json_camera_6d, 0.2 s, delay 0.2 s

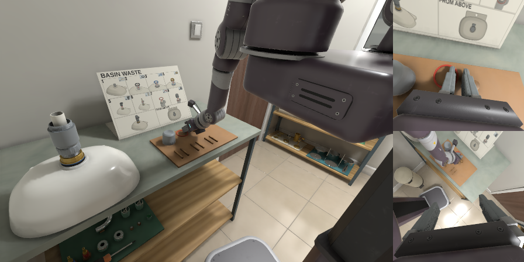R 338 -293 625, -48 70 53, -8 -63 77, 94. L -47 -11 872, -53 23 82, 77 -28 58, 19. Camera 458, 6 -86 -50
{"right": {"position": [0.338, -0.293, 0.625], "rotation": [-0.875, -0.329, -0.355, -0.076, -0.631, 0.772], "gripper": 0.094}, "left": {"position": [-0.047, -0.011, 0.872], "rotation": [-0.364, -0.931, 0.031, 0.767, -0.281, 0.576], "gripper": 0.019}}

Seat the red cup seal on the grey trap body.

{"right": {"position": [0.338, -0.293, 0.625], "rotation": [-0.875, -0.328, -0.355, -0.076, -0.632, 0.772], "gripper": 0.094}, "left": {"position": [-0.047, -0.011, 0.872], "rotation": [-0.365, -0.931, 0.025, 0.768, -0.286, 0.574], "gripper": 0.000}}
